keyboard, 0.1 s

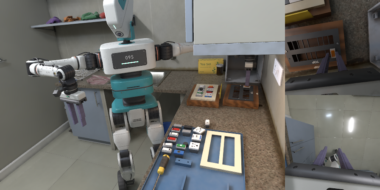R -367 491 878, 0 100 0, -87 0 49, 46. L 701 589 1395, 0 100 0, 44 0 90, 26. Base. Camera 666, -4 39 92, 99 11 0

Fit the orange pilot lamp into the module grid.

L> a6 r15 s5 e1 z27
